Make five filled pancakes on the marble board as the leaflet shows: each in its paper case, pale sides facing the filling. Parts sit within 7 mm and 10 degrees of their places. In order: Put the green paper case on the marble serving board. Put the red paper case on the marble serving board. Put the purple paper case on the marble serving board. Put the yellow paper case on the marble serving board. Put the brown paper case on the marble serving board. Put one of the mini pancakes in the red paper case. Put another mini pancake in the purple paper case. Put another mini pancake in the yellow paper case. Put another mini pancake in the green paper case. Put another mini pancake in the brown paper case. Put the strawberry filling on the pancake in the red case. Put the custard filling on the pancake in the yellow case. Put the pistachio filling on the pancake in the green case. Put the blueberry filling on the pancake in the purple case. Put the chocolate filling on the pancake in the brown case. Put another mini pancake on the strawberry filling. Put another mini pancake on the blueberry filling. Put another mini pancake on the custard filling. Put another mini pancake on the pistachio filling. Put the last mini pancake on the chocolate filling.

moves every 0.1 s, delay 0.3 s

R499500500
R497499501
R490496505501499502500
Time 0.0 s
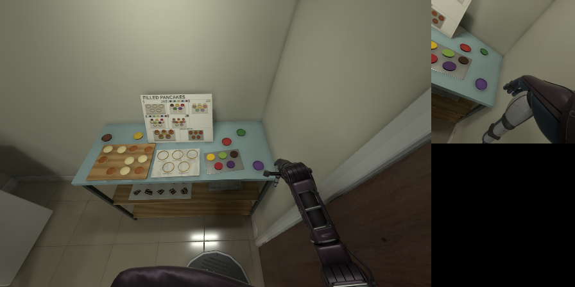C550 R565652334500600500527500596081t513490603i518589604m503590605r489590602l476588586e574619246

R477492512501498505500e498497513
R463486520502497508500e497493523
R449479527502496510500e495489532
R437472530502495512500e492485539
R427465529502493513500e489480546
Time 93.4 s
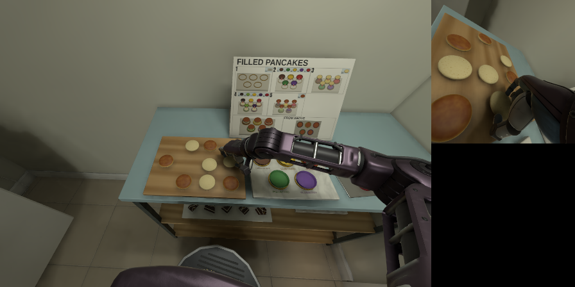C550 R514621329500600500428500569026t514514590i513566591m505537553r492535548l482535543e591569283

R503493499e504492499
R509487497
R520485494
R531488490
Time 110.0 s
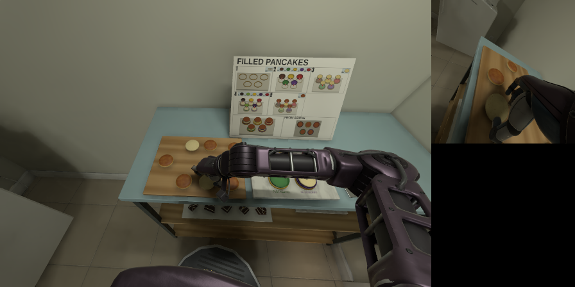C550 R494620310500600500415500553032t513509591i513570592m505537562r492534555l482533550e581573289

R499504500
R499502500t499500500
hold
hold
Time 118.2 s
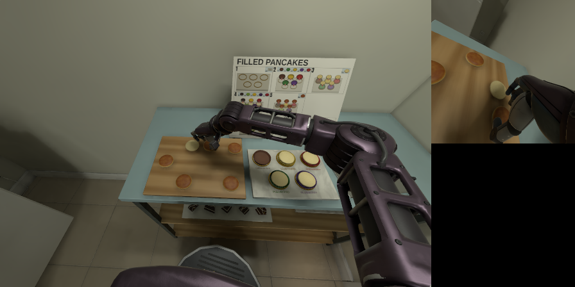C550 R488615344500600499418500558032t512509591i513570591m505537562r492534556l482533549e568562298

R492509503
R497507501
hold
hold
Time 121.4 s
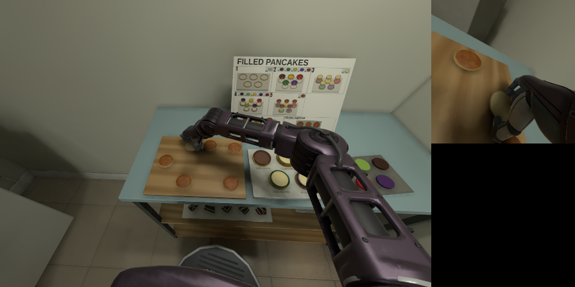C550 R478624348499600500419500558029t513511591i513568591m505537557r492534551l482534546e554568301

R500493499
R500491499t501505499i501494499m500501498r500501498l500500499
R499491499
R499493499
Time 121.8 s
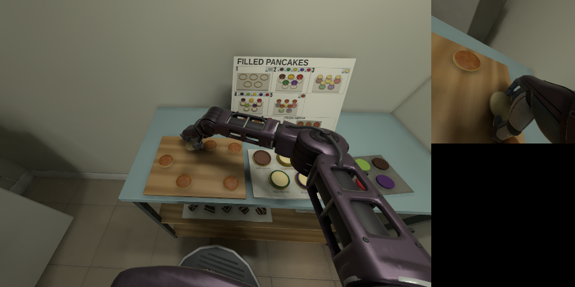C550 R479623348499600500419500558027t513512591i513567591m505537556r492534550l482534545e554568301

hold
Rm500500499r500501499l500501499
hold
hold
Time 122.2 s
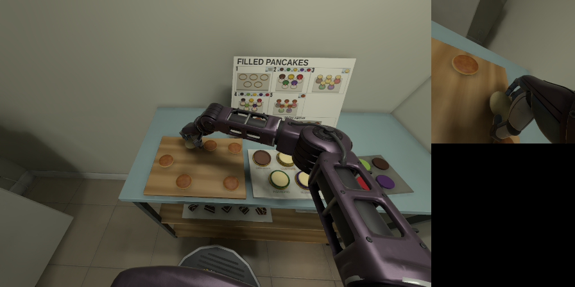C550 R478620348499600500419499558027t514513591i513566591m505538554r492535548l482534544e554566301

R504493498t499505499m500500499r500501499
R510488497
R522486495e523488497
R533488492
R545492489
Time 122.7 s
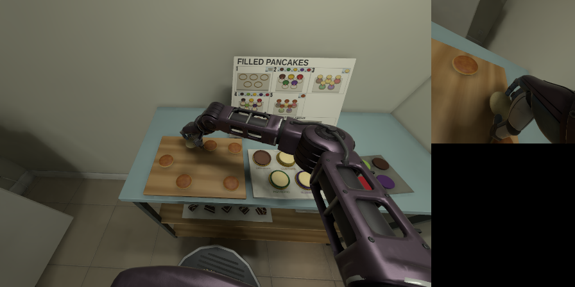C550 R480618348499600500419500558026t513513591i513566591m505538553r492536547l482535543e555566301

R551496488
R554499487
R554500487e545497475
R555500487e543497472
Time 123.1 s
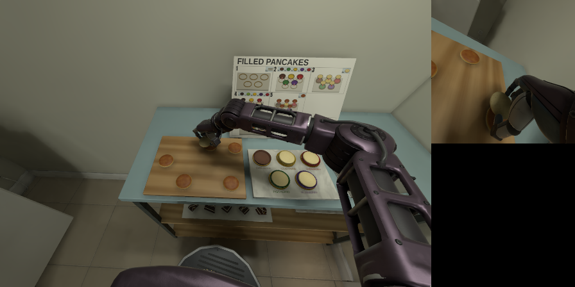C550 R495614345499600500419499558025t513514590i513566591m505538552r492536547l482535543e568562298

R554500487e539497471
R554501487e537499468
R553501487t501504500i501494499e533498468
R546504489
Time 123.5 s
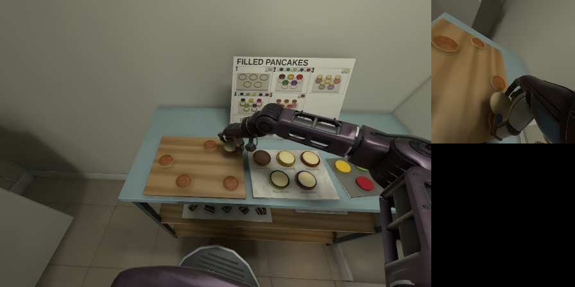C550 R517614340499600500419499558025t513514590i513566591m505538552r492536547l482535543e587562288

R536507491
R524511495
R514513497
R505512498t500505499i500496499m500500501
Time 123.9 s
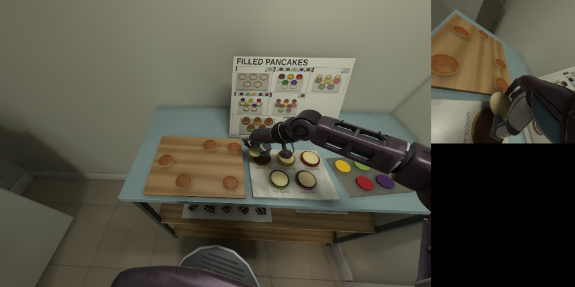C550 R538615336499600500419499558025t513513591i514565591m505538552r492536547l482535543e600561275

R501508499r500500501
R499505500t500504499l501499501
R498503500m500500501
R498502499r500499501
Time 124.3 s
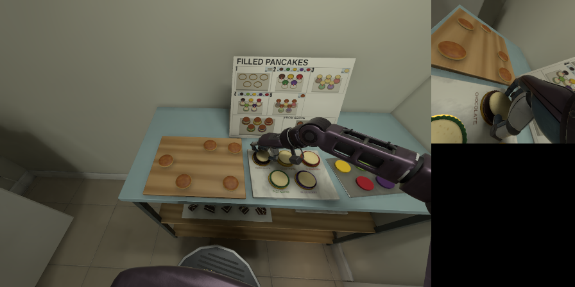C550 R543620334499600500419499558025t513513591i513565591m505538553r492536547l482535543e603564271

Rm500500501l500500501
hold
Rm500500501
hold
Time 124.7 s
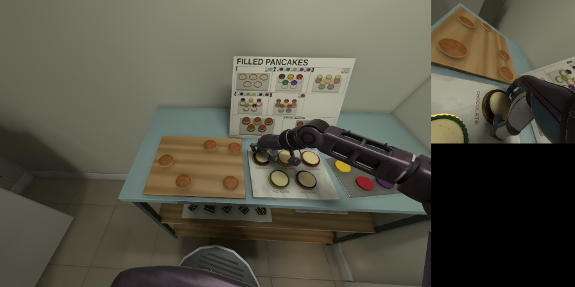C550 R543621334499600500419499558025t513513591i513565591m505538554r492536548l482534544e603564271

hold
hold
hold
R498500500
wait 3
Rt500502500i500498500
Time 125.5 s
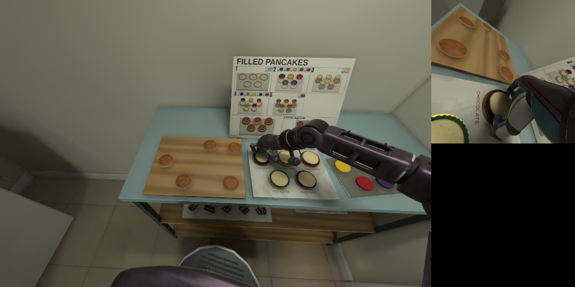C550 R543621335499600500419500558025t513513591i513565591m505538555r492535549l482535544e603564271

R499499500t501500500i500499500
Rt499498500i500502500
Rt499495501i499504499
hold
Rt500497501i500503501m500500502r500500501l500500501
Ri500502501
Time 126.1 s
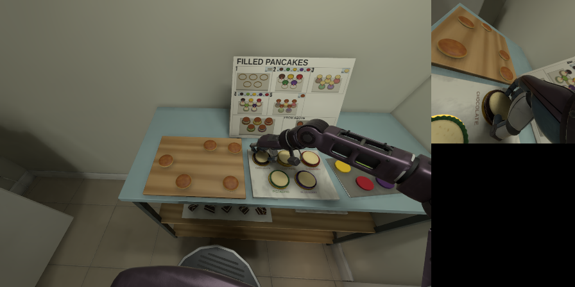C550 R543621335499600500419500558026t513513591i513566592m505538555r492535549l482535544e603564271

hold
hold
hold
R500499499
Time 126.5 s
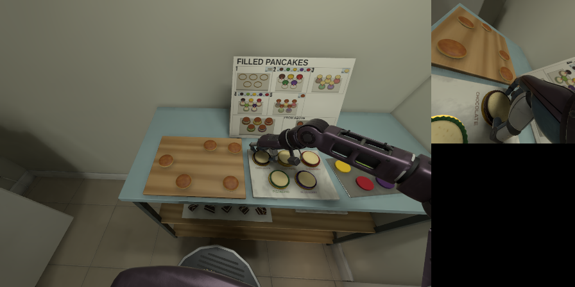C550 R543621335499600500419500558032t512509592i513570592m505538556r492535549l482535545e603564271

R500498499
R499495499
R499491499r500499501
R506487498m500499502r500500502l500500501
R517486494m500499504r500500503
R530487490m500499504l501498503
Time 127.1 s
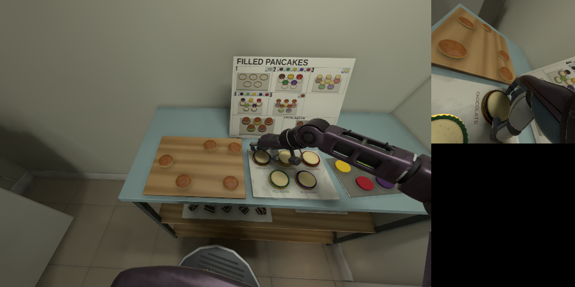C550 R543620334499600500419500558033t512509592i513570592m505538557r492535550l482535545e603564271

R543492486m500500503
R552496484m500500502r500500502l500499502e518495467
R554499484l500500502e516494467
R554499484
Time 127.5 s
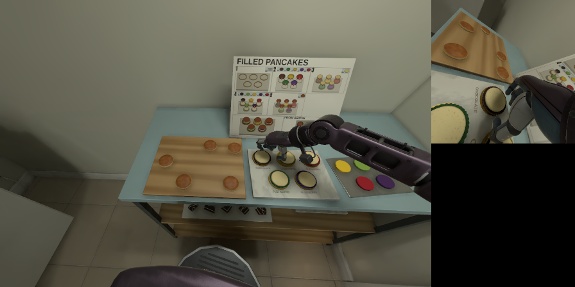C550 R550615332499600500419499558032t513509592i513570592m505537560r492535552l482534547e607562266

R554499484r500499501
R554500483
R554500484
R555500484r500500501
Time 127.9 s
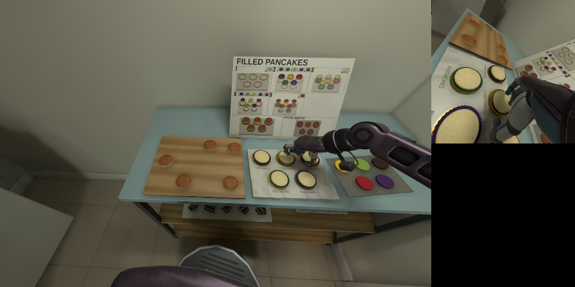C550 R572614326499600500419499558032t513509592i513570592m505536562r492535554l482533550e613560253

R554500484
R553501483
R553503484e501499496
R548507485e500500501
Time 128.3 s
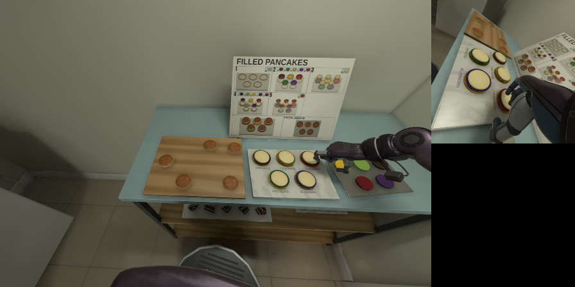C550 R595614320499600500419499558032t513509592i513570592m505537562r492534555l482533550e616561243

R537511489
R525514493
R514514496
R506511497
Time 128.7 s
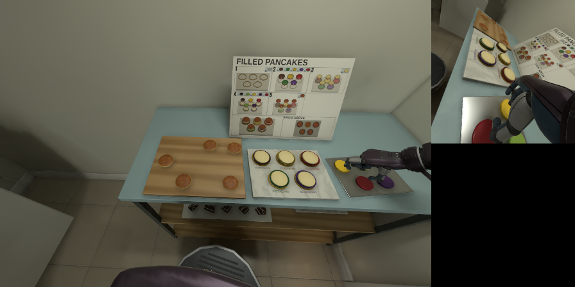C550 R617616313499600500419499558032t513509592i513570592m505537562r492534556l482533550e617560241

R502506499
R500503500
hold
hold
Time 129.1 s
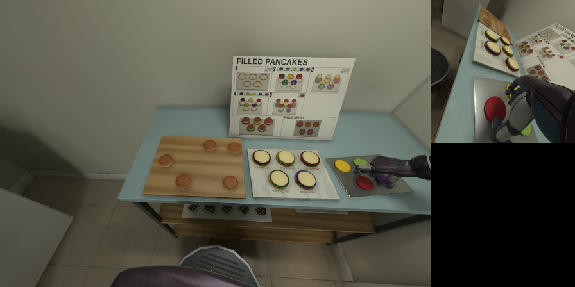C550 R625621311499600500419499558032t513509592i513570592m505537562r492534556l482533550e616563243

hold
R498503499
R498506499
R499509499
R499509500
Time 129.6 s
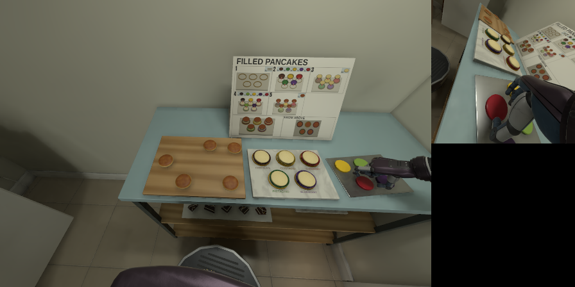C550 R625622311499600500419499558032t513509592i513570592m505537562r492534556l482533550e616563243

R499507500
R498503500
R498502499
hold
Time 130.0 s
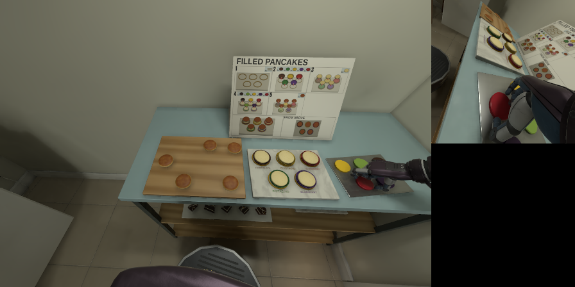C550 R625626311499600500419499558032t513509592i513570592m505537562r492534556l482533550e615565244

R499502500t501500500
hold
hold
Rt501505499i500495499
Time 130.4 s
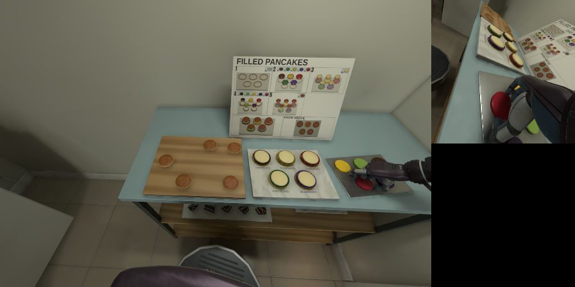C550 R625626311500600500419500558032t512509591i513570592m505537562r492534556l482533550e615565244

R499501500
Rt500502500i499500500
Ri500497500r500500499
Rt500504500i501494499m500500497r500500497l500500498
Rt500507500i501491498
Rl501500498
Rt500509498i501491498m500500497r500500498l501500498
Rr499500498
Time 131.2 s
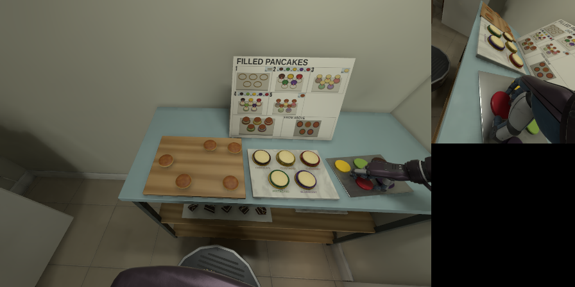C550 R625626311499600500419499558029t513511591i513568591m505537562r492534555l482533550e615565244

Rt500509498m500500497r499500498l500500498
R498499500t500508499m500500497r500500498l500500498
R498498500
R499496499m500500498r500501498l500500498
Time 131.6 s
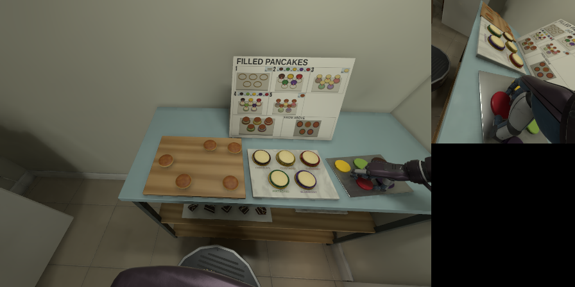C550 R625626311499600500419500558027t513513590i513567591m505537558r492534552l483533547e615565244

R499493499
R499491500m500501498r500501498l500501499
R499490500
R499492500
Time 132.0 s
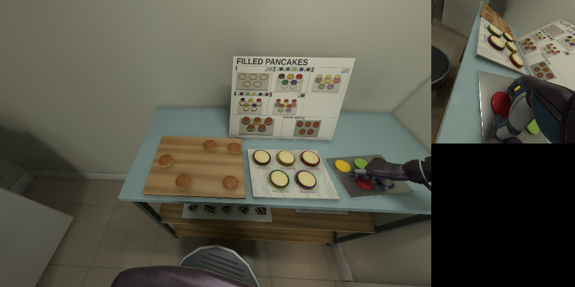C550 R625626311499600500419500558026t512513591i513567591m505537555r492534550l482533545e615565244

R499496499
Rt501507499r499501499l500501499
hold
hold
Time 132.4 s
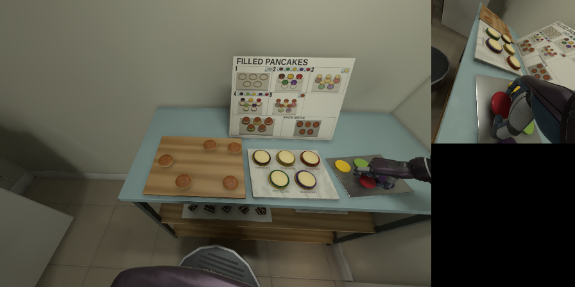C550 R625623311499600500419499558027t512513591i513567591m505538553r492535548l482534544e616564243

R495492502
R491485505
R481482511
R470484516
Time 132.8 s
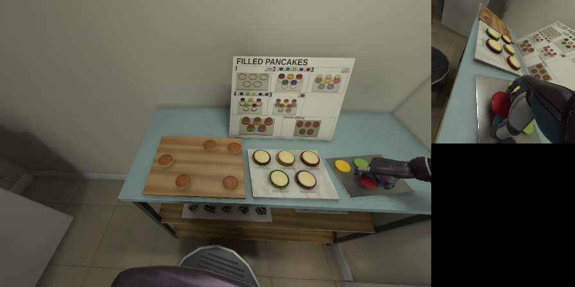C550 R625622311499600500419499558027t513513591i513567591m505538553r491536547l482535543e616564243

R459489523e499493509
R452494527
R449498529
R451500528
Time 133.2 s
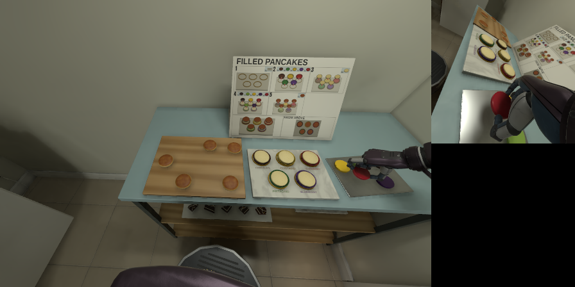C550 R616616316500600500419500558027t513513591i513567591m505538553r491536547l482535543e616562243

R456501525
R464502521
R474505514
R483507509
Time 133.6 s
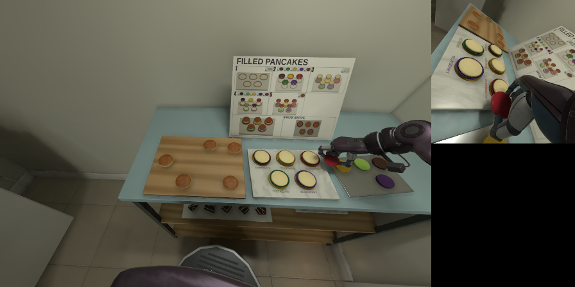C550 R596615328500600500419500558027t513513591i513567591m505538553r491536547l482535543e614561250

R491508504
R496507501
R499505499
R499503499
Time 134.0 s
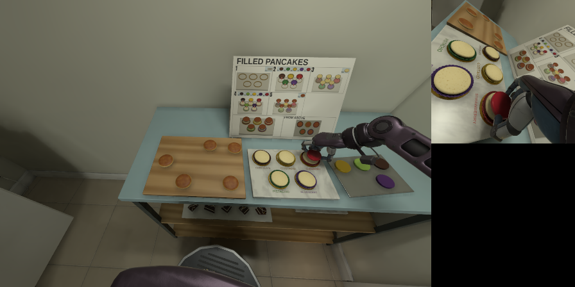C550 R587618333499600500419500558027t513513591i513567591m505538553r491536547l482535543e611563257

hold
hold
hold
Rt500504499i500496499
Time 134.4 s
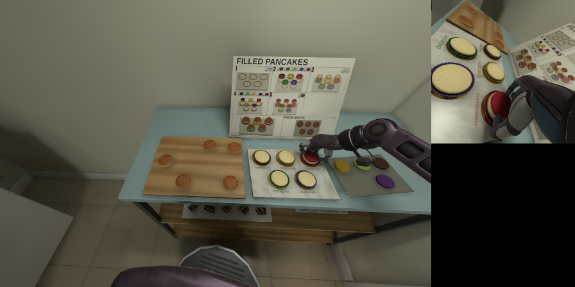C550 R587620333499600500419499558027t513513591i513567591m505538553r491536547l482535543e611564257

Rt499500500i500499500
Rt499498500i500502500
Rt500495502i500504502
Rt500495502i500504503
hold
Rt500498501m500499504r500500501l500499503
Rm500499506r500498505
